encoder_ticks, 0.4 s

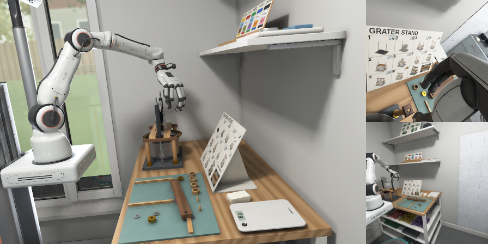R joints -40 25 82 -63 96 71, 591 288 327, -8 1 -100, 59 -80 -6, 56, tips 21 28 176, 33 105 178, 9 105 177, -14 57 94, -30 55 84. Torso joints 586. Base. Camera 589 -1141 554, 3 98 -21, 100 -5 -8
1596,2336,2977,1331,3143,2858,56,21,28,176,33,105,178,9,105,177,-14,57,94,-30,55,84,586,0,0,2048

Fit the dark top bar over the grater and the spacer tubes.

1659,2377,2978,1312,3230,2939,56,21,27,176,33,105,178,9,105,177,-14,57,93,-30,55,85,586,0,0,2048
